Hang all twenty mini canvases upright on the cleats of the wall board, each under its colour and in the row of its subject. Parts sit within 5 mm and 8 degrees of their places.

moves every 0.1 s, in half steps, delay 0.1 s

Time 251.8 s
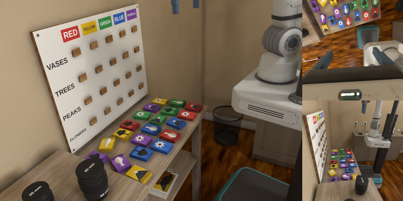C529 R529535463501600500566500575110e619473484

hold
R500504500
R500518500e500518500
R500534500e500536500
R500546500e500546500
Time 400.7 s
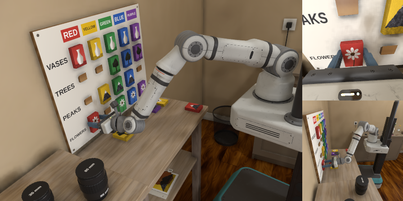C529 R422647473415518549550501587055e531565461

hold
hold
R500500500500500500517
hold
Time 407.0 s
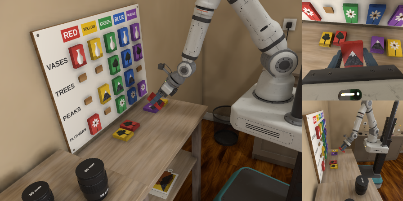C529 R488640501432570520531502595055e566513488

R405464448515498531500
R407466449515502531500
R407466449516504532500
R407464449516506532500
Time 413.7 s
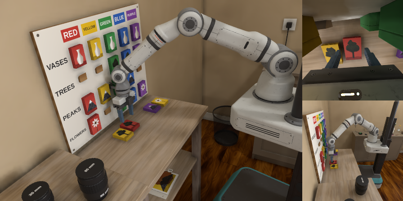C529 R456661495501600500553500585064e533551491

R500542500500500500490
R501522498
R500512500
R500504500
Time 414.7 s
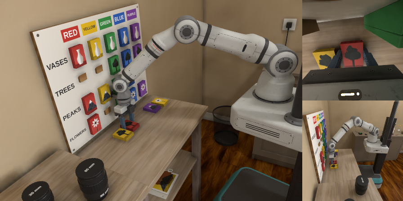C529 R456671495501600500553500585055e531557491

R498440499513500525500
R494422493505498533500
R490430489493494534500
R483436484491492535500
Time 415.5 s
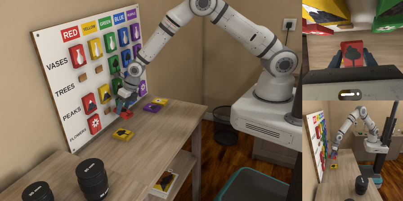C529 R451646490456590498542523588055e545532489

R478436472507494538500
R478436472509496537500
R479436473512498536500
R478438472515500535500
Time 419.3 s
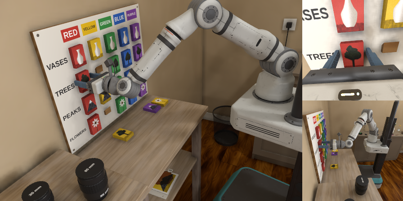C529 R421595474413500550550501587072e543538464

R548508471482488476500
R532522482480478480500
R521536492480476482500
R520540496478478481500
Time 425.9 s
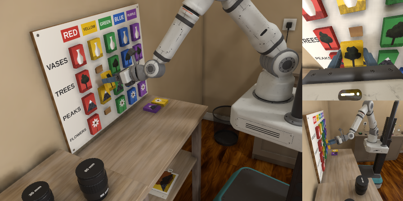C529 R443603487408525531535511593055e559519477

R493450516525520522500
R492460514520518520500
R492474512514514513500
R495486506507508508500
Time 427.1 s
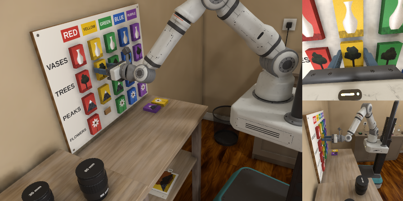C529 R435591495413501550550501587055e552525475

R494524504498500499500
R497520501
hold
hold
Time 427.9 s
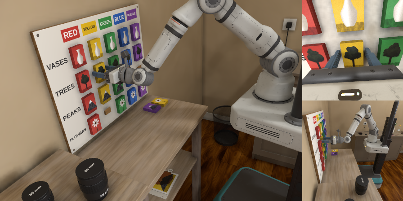C529 R433595496413501550550501587071e549528475

hold
hold
R524500487492500488500
R548504476487500476491
R558514483485492471500
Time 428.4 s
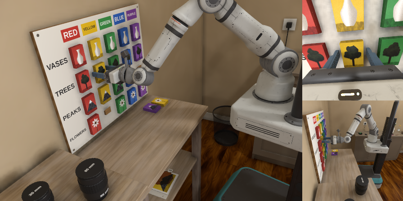C529 R435595495413505550550502587072e551526475

R552534502482484472500
R545550523480482471500
R543556531478484470500
R541556536477488470500
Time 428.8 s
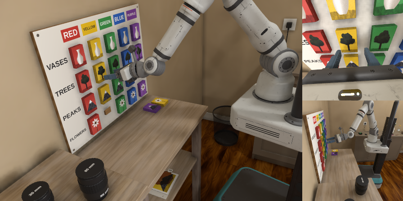C529 R446602494413529540542503591063e561517478

R539558540477490470500
R540560542477492470500
R540560542477494468500
R539560544478496466500
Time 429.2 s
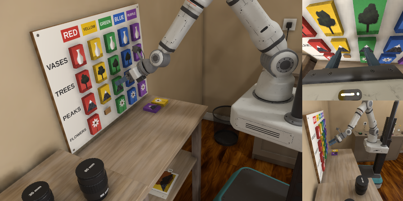C529 R455614502419553526536510593063e565514486

R537560543480498467500
R537560543480500467500
R537560543480502467500
R538560546483502466500
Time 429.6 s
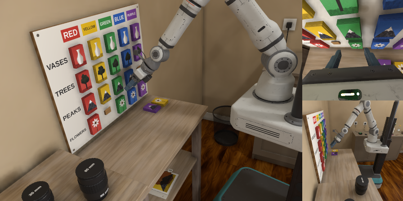C529 R462625510432572516537515592063e564515494

R538560546485502465500
R538558546486502463500
R538556546488504464500
R538556546489504462500
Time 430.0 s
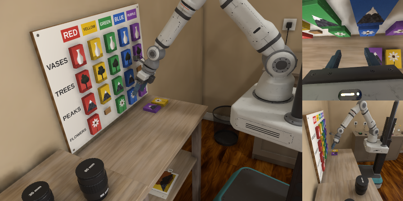C529 R470638520453588507542516589063e560519502

R537556545491504461500
R535556544495506463500
R533554539497506463500
R527546532499504469500
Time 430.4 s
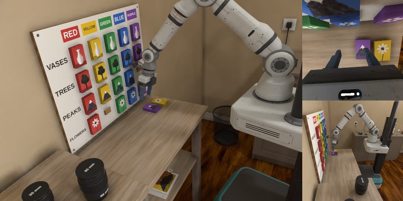C529 R479651531482598500550509586063e553528509

R519536522500502476500
R510518511500500487500
hold
R500498500
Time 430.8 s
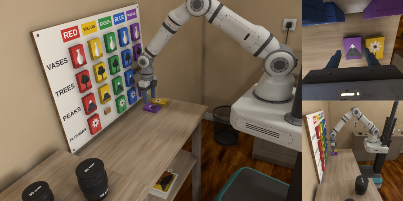C529 R484659536501600499552500585063e547536513

hold
hold
hold
R501530498
R499560497
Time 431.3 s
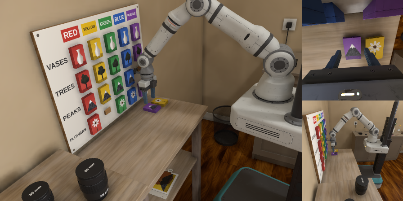C529 R484659536500600499552500585063e547536513

R498562499
R500542500500500500491
R502522501
R500510500
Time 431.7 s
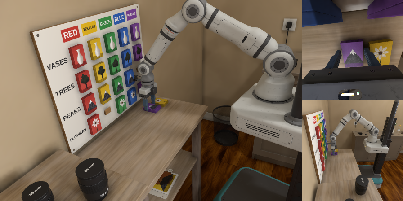C529 R483669536501600499552500585063e543543515

R498502499
hold
hold
hold
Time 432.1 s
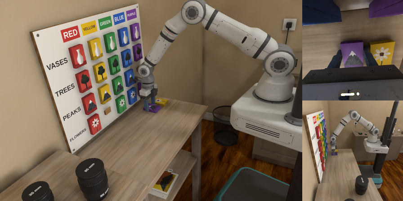C529 R483671535501600499552500585056e542544515

hold
R500470500508500512500
R499442502513500525500
R498436504514500533500
R495450506513498534500
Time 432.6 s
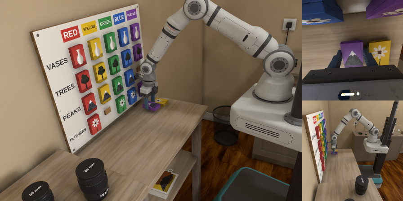C529 R483667536495600503552500585055e546537513

R491460509510498535500
R494458513510498535500
R497458516513500534500
R497458516515500535500
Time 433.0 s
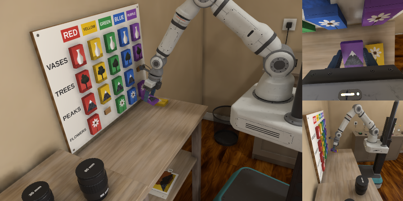C529 R482656538466593512550507586055e555527511

R495458515515500535500
R496458518516500533500
R495458520516502533500
R497456521517502534500
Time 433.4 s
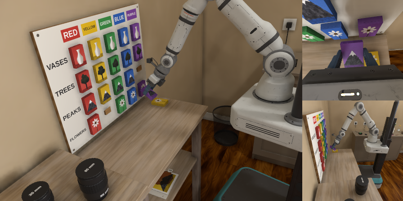C529 R481647541444580522548510587055e560521510

R500456520518502532500
R500458520519502531500
R497458521521502531500
R497456521521502531500
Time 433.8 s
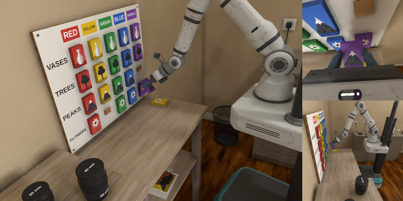C529 R481638546428561532547509588055e563519511

R497456521521504531500
R499456522521504531500
R499458522523504532500
R499460522523504530500
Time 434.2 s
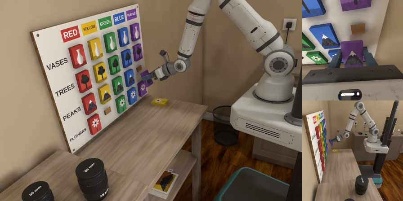C529 R480629550417537542547507588055e562521512

R496460523523504530500
R495462522522506528500
R492472518518504524500
R492482512514504517500
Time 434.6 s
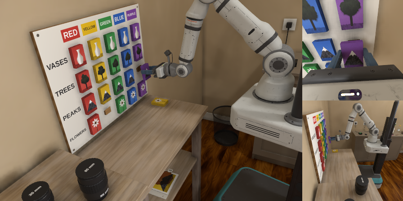C529 R479620555413511549549502587055e558526515

R497490507508502510500
hold
R500498500
hold
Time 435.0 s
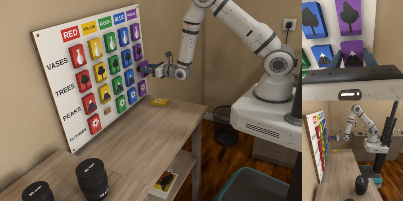C529 R478618557414501550550500586055e555529516

R497500501
R482500510
R470500517
R470502517
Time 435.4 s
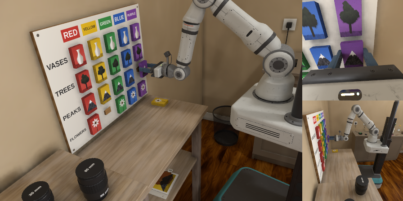C529 R476618558414500550550500586055e555529517

R479506512
R486516507
R491524505
R497518501
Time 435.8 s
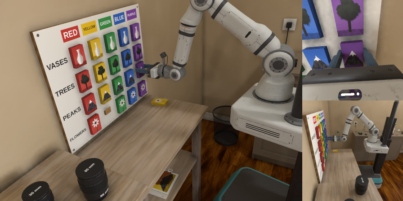C529 R472620561414501550550500586055e553532518

hold
hold
R503500499500500500517
hold
hold
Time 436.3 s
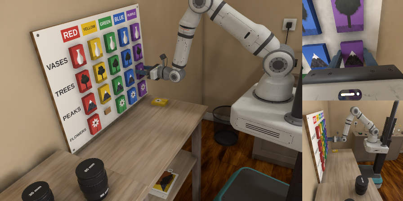C529 R471622561414501550550500586055e551534519

R500500500
hold
hold
hold
R524500487494500489500
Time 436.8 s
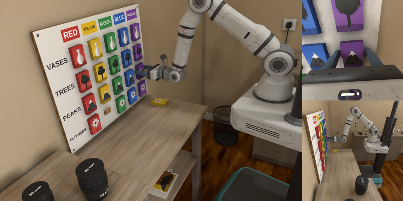C529 R471622561414501550550500586072e551534519

R545502474487500476500
R545506474483500470500
R530518483480498467500
R520528489478498466500
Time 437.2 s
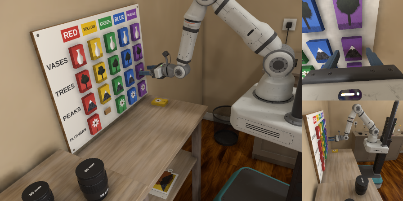C529 R478623557415516550550500586072e557526515

R519530491478498466500
R519534493480498467500
R515536496480498467500
R515538496478498466500
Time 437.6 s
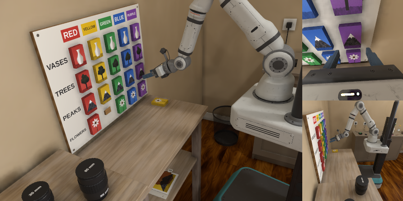C529 R482628555420541545549501587072e564519513

R515536496479498464500
R515536496481500465500
R513536495481500465500
R513536495481498465500
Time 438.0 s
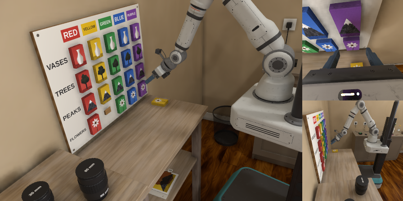C529 R485636554433565535549502587072e567517513

R515534496481498465500
R515534496481498465500
R513534495481498465500
R513534495481498465500
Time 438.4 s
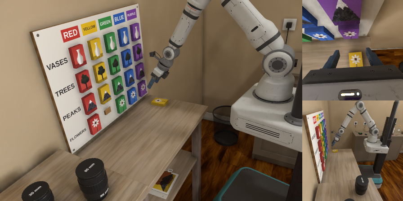C529 R489644553455586523548502588072e565519515

R515534496483498466500
R515532496483498466500
R515530496483500464500
R514530498483500464500
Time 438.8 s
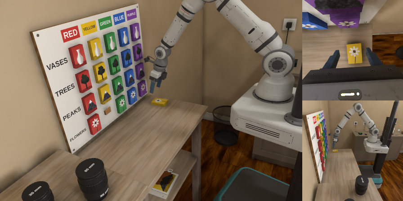C529 R492652552478597510547502588072e560525518

R512530497483498466500
R511524496485498471500
R508516497490498478500
R505508498495500487500
